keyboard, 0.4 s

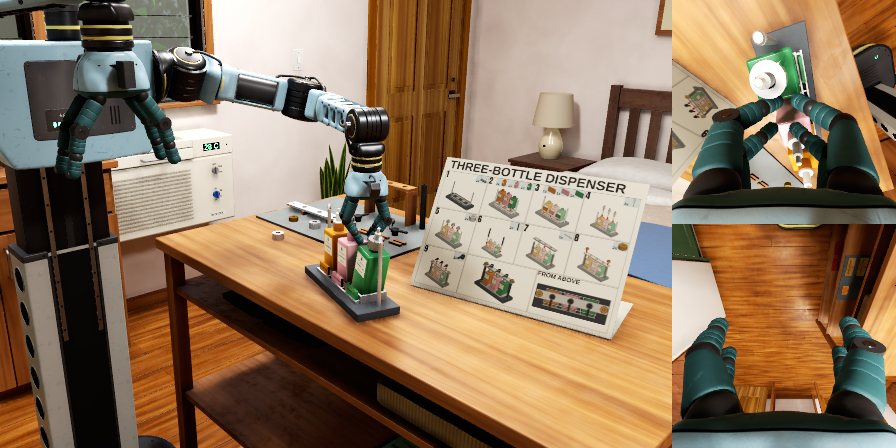R -276 164 778, 0 100 0, 74 0 67, 112, tips 19 -66 131, 19 66 131, -19 66 131, -19 -66 131. L 62 402 1180, 0 100 0, -99 0 -14, 7, tips 19 15 131, 19 -8 129, -19 -14 131, -19 14 131. Base. Camera 548, 0 31 95, 100 -1 0

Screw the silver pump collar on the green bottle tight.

R> d1 L> r1 w1 z15 index 0 -5 0
